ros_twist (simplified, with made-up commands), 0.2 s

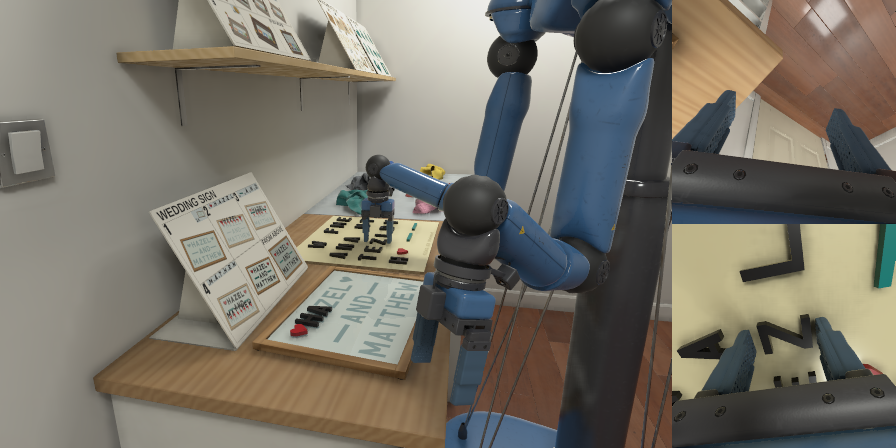R 389 -387 25, 0 0 -100, -96 28 0, 63. L 374 435 108, 17 12 -98, -30 95 6, 94. Base. Camera 501 944 463, 1 -96 -28, -100 -1 -2

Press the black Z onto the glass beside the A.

right_twist: {linear: {x: 0.001, y: 0.000, z: -0.003}, angular: {x: 0.00, y: 0.00, z: 0.00}}
right_gripper: {position: 0.042}
left_twist: {linear: {x: 0.000, y: 0.000, z: 0.000}, angular: {x: 0.00, y: 0.00, z: 0.00}}
left_gripper: {position: 0.094}
cmd_vel: {linear: {x: 0.000, y: 0.000}, angular: {z: 0.00}}
